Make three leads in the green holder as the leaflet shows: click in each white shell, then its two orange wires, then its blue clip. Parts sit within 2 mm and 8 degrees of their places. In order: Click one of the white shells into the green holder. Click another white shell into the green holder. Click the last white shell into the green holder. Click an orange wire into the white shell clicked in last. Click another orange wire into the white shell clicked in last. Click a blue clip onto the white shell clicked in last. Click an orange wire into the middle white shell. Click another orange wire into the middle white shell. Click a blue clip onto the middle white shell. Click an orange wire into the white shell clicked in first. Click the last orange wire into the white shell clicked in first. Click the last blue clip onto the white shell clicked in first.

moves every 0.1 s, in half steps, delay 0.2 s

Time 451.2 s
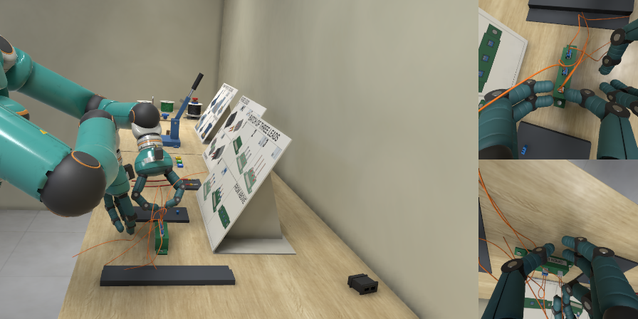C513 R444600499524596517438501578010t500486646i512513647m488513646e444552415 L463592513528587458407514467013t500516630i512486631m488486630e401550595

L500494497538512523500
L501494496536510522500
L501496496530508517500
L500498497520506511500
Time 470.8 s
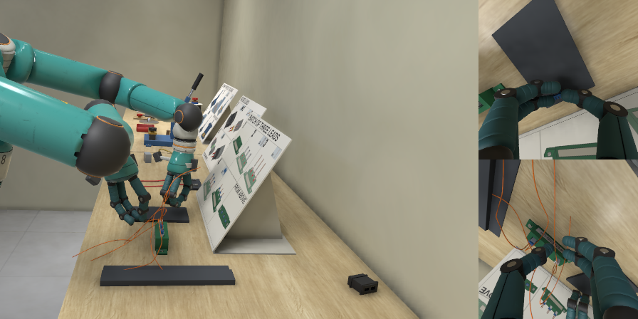C513 R449595502538592496424534555012t500485646i512514647m488514646e448541432 L468601546493600496539506592004t500512629i512495629m488488631e412533592

hold
R504504498
R505508497500498500500
R509514495
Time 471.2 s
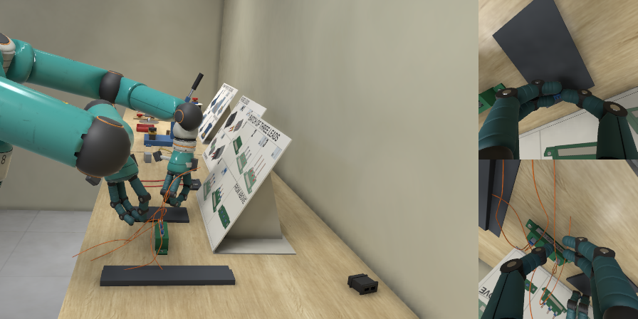C513 R449595502538592496424534555012t500485646i512514647m488514646e448541432 L468600546493600496539506592003t500512629i512496629m488488631e412533592

R512516494498498499500
R514518496
R510516498
R507514498
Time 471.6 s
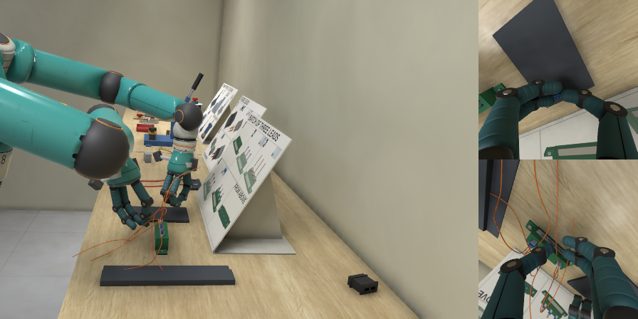C513 R451598501538592496423534554012t500485646i512514647m488514646e448542430 L468600546493600496539506592003t500512629i512497629m488488631e412533592

R506512499
R506510499
R503508500
hold
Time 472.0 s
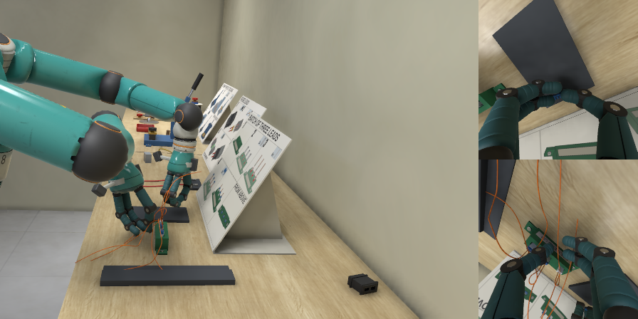C513 R453601500539592496423535554012t500485646i512514647m488514646e448543430 L468600546493600496539506592003t500512629i512497629m488488631e412533592

hold
hold
hold
Rt500505500i500496500m500496500
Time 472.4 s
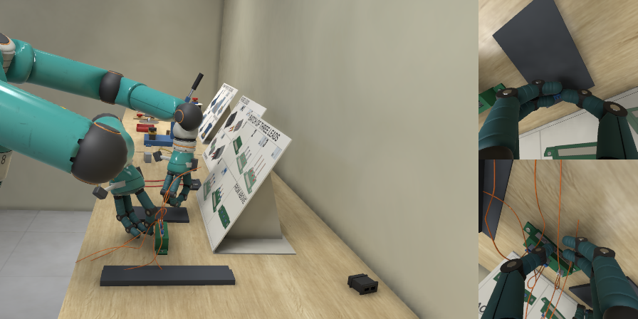C513 R453602500539592496423535554012t500485646i512514647m488514646e448543429 L468600546493600496539506592003t500512629i512497629m488488631e412533592

Ri500495500m500495500
Rt500505500i500495500
Rt500505500i500495500m500495500
Rt500505500i500495500m500495500
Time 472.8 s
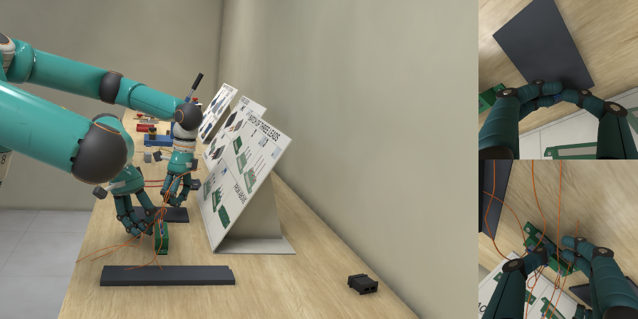C513 R453602500539592496423535554007t500488646i512512647m488512647e448543429 L468600546493600496539506592003t500512629i512497629m488488631e412533592

Rt500505500i500495500m500495500
Rt500506500i500494500m500495500
Rt500506500i500494500m500494500
Rt500505499i500494499m500494499
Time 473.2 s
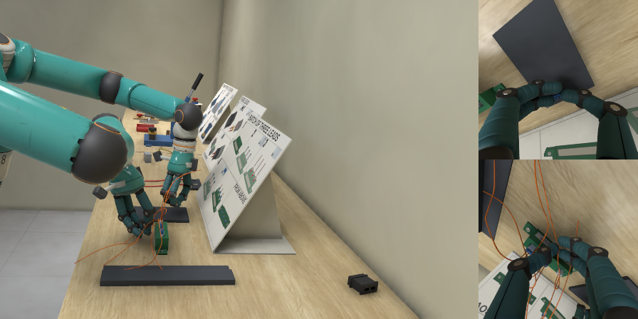C513 R453602500539592496423535554000t500493646i512507647m488507647e448543429 L468600546493600496539506592003t500512629i512497629m488488631e412533592

Rt500506497i500495498m500495498
Rt500509496i500493497m500493497 Lt500495498m500508496
Rt500509496
hold
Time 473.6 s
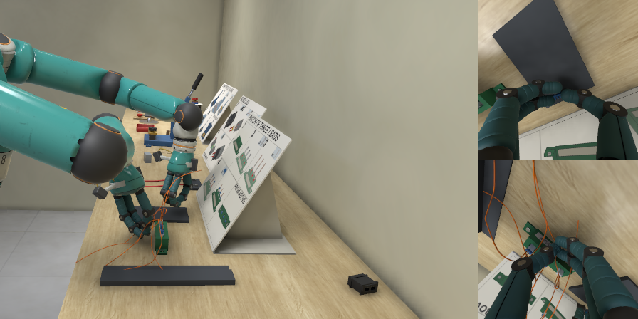C513 R453602500539592496423535554000t500496646i512503647m488504647e448543429 L468600546493600496539506592003t500512629i512497629m488488631e412533592

hold
hold
hold
hold
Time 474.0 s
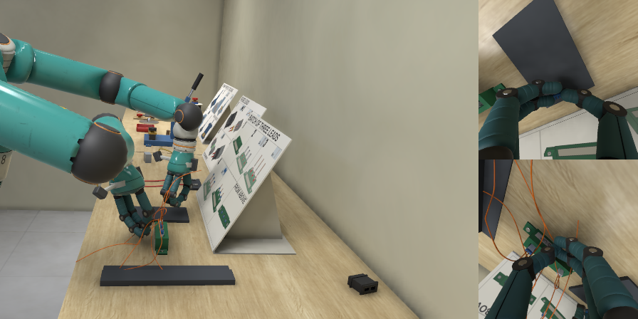C513 R453602500539592496423535554000t500497646i512502647m488503647e448543429 L468600546493600496539506592002t500512630i512497629m488488631e412533592

hold
R500498500
R497494500
R493490502
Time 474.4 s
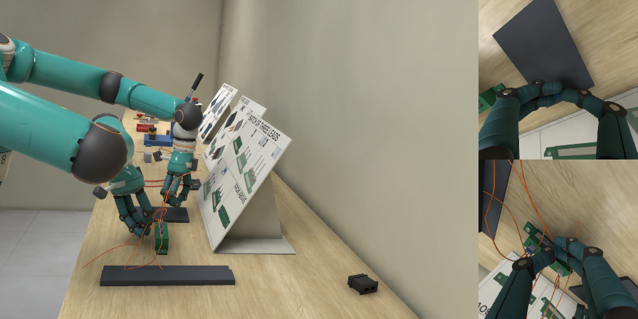C513 R453602500539592496423535554000t500497646i512502647m488503647e448543429 L468600546493600496539506592002t500512630i512497629m488488631e412533592

R490486502
R487484503
R486482504
R488480506
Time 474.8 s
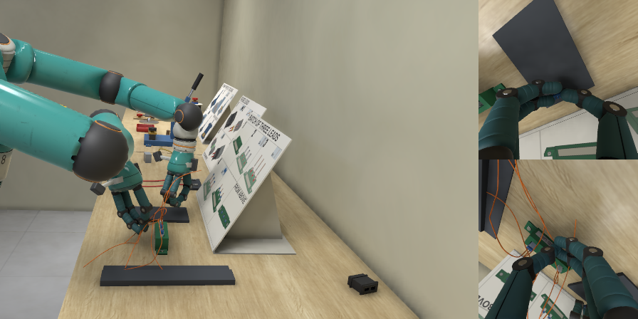C513 R452599501539592496423535554000t500497646i512502647m488503647e448542430 L468600546493600496539506592002t500512630i512497629m488488631e412533592

R488480508
R488480511
R488478511e506478515
R490478510e509470515
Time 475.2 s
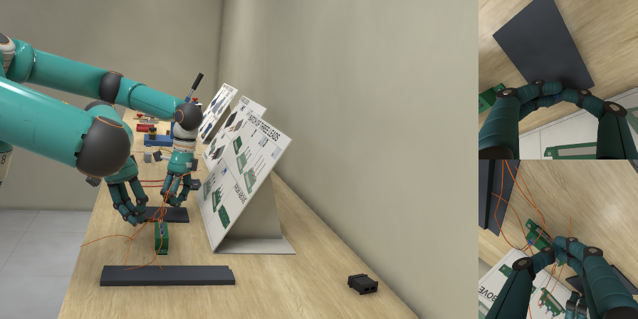C513 R449595502539592496423535554000t500497646i512502647m488503647e448541432 L468600546493600496539506592002t500512630i512497629m488488631e412533592

R492480509e508472512
R495482506e507474508
R498480506e506472505
R500486503e506474502
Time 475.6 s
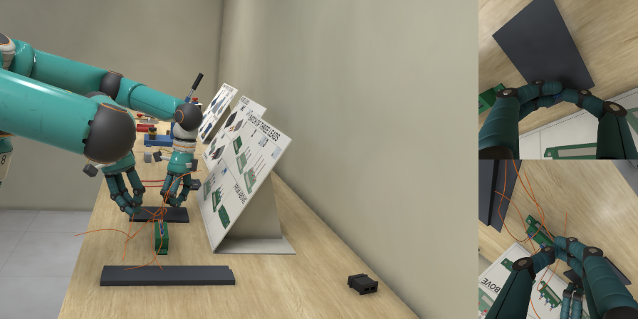C513 R447591504539592496423535554000t500497646i512502647m488503647e450536435 L468601546493600496539506592002t500512630i512497629m488488631e412533592

R500494500e506480499
R500496500502500501500e504488498
hold
hold
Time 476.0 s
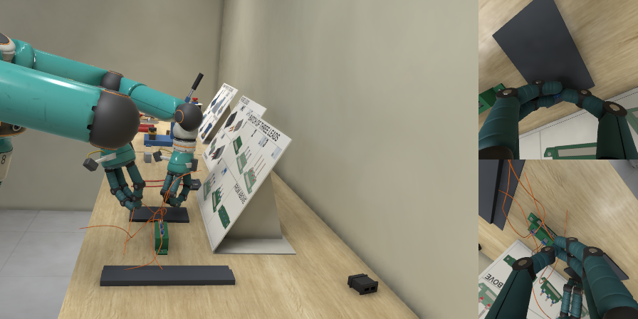C513 R447588504539592496423535554000t500497646i512502647m488503647e451531436 L468600546493600496539506592002t500512630i512497629m488488631e412533592

R500500500
hold
hold
hold
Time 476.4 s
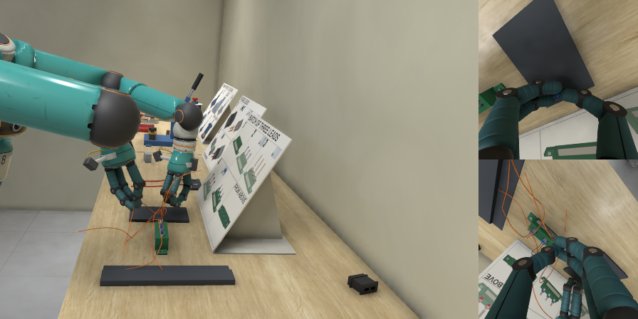C513 R447588504538592496423534554000t500497646i512502647m488503647e451530436 L468600546493600496539506592002t500512630i512497629m488488631e412533592

hold
hold
hold
hold
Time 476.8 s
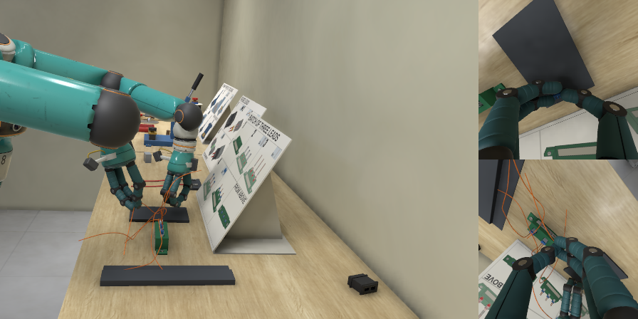C513 R447588504538592496423534554000t500497646i512502647m488503647e451530436 L468600546493600496539506592002t500512630i512497629m488488631e412533592

hold
hold
hold
hold
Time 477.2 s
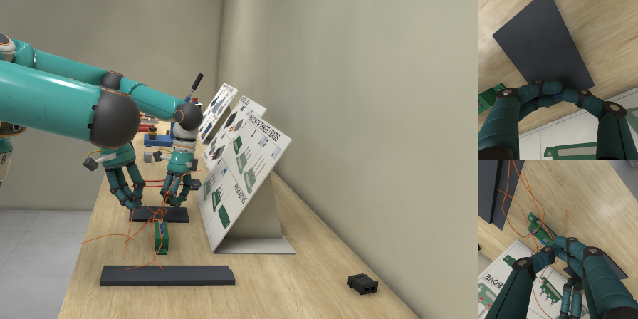C513 R447588504538592496423534554000t500497646i512502647m488503647e451530436 L468600546493600496539506592002t500512630i512497629m488488631e412533592

R500496500
R503492500
R506486499
R507482501498500499500
R510478500e503478503
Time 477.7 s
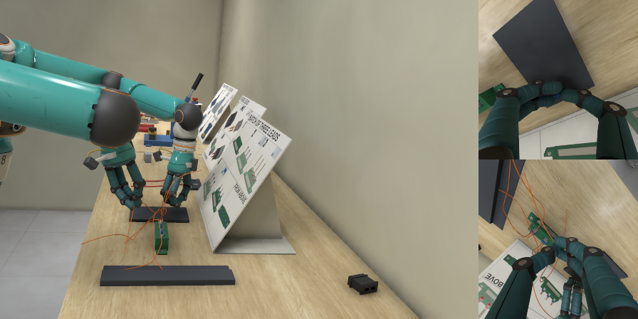C513 R447587504538592496423534554000t500497646i512502647m488503647e451530436 L468600546493600496539506592002t500512630i512497629m488488631e412533592

R510478500e506470499
R511480499e505468497
R511484496e504472495
R512486494e502478491
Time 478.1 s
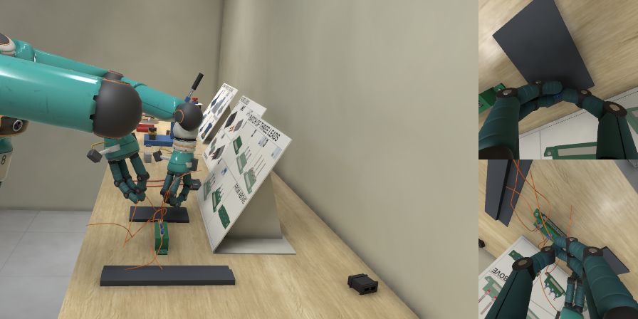C513 R449583504539592496423535553000t500498646i512502647m488503647e452525436 L468600546493600496539506592002t500512630i512497629m488488631e412533592

R512488494
R513490493
R513492493
R512492492
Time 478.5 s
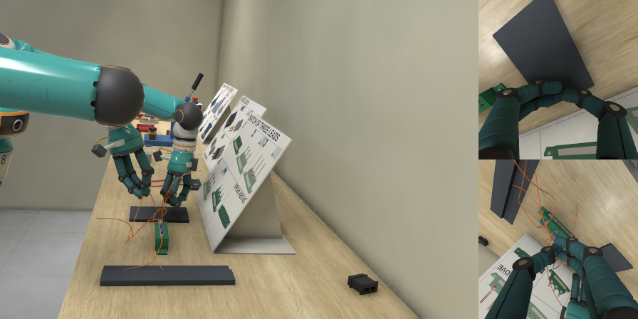C513 R452580503539592496423535554000t500498646i512502647m488503647e452521435 L468600546493600496539506592002t500512630i512497629m488488631e412533592

R510496490
R510500488
R511502486
R511502486
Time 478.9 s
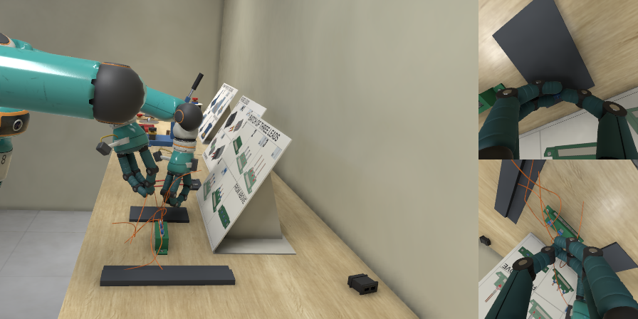C513 R455579502539592496423535554000t500498646i512502647m488503647e453520432 L468600546493600496539506592002t500512630i512497629m488488631e412533592

R510504488
R509506486
R506508487
R506510487
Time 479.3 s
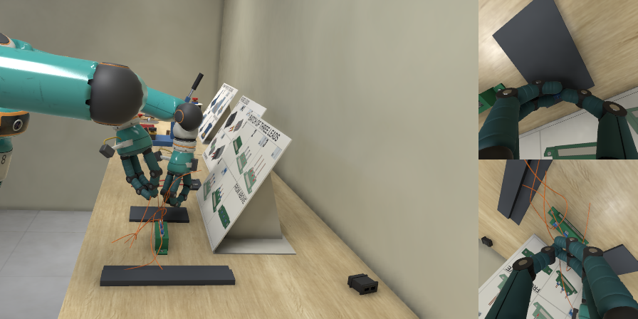C513 R457579499539592496423535554000t500498646i512502647m488503647e453520429 L468600546493600496539506592002t500512630i512497629m488488631e412533592

R506508489
R505506491
hold
R501502498
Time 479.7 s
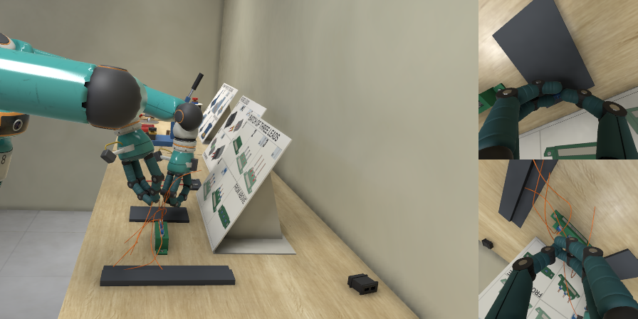C513 R458581496539592496423535553000t500498646i512502647m488503647e453521426 L468600546493600496539506592002t500512630i512497629m488488631e412533592

hold
hold
hold
hold
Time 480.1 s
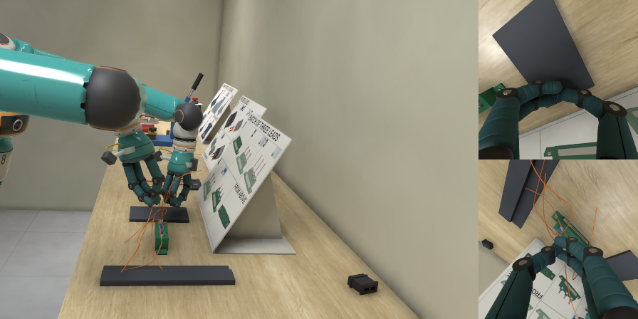C513 R459582496539592496423535553000t500498646i512502647m488503647e453521425 L468600546493600496539506592002t500512630i512497629m488488631e412533592

hold
hold
hold
hold
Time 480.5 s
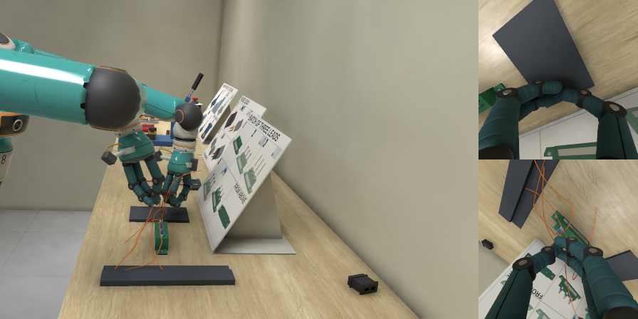C513 R459582496539592496423535553000t500498646i512502647m488503647e453521425 L468600546493600496539506592002t500512630i512497629m488488631e412533592

hold
hold
hold
hold
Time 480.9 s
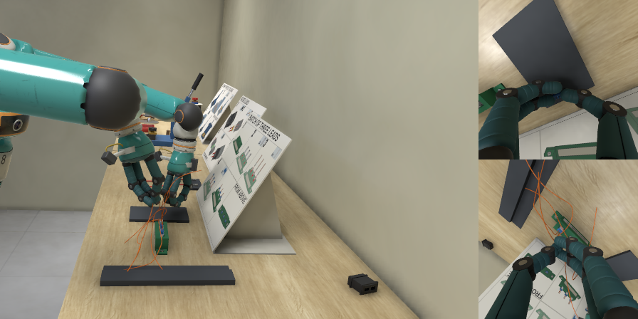C513 R459582496539592496423535554000t500498646i512502647m488503647e453521425 L468600546493600496539506592002t500512630i512497629m488488631e412533592

R500498497
R501498496
R501496493
R502496491
hold
R498502499
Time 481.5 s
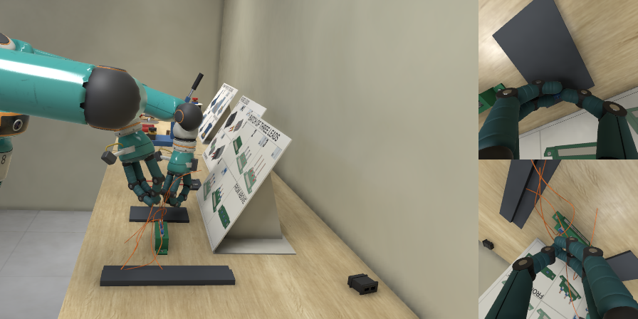C513 R459582495539592496423535553000t500498646i512502647m488503647e453521424 L468600546493600496539506592002t500512630i512497629m488488631e412533592

R499504502
R499502504
R500500503
R500500500
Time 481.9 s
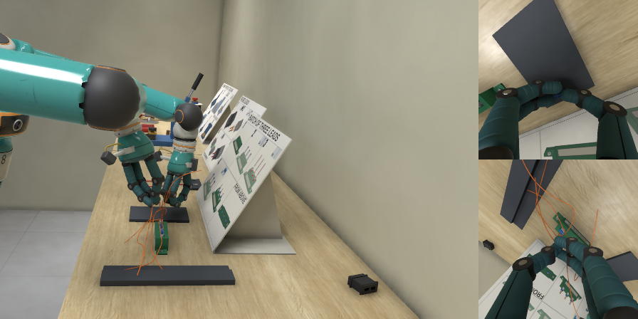C513 R459582495538592496423535553000t500498646i512502647m488503647e453521424 L468600546493600496539506592002t500512630i512497629m488488631e412533592

hold
hold
hold
Rt500500498i500500498m500500498
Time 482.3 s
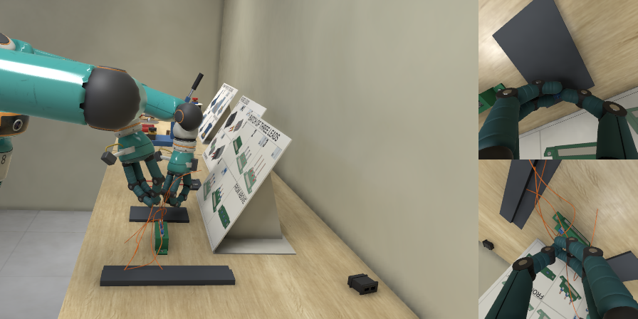C513 R459582495539592496423535554000t500498646i512502647m488503647e453521424 L468600546493600496539506592002t500512630i512497629m488488631e412533592

Rt500488500i500511500m500511500
Rt500480500i500518500m500518500
Rt500479501i500520501m500519500
Rt500486500i500518500m500516499
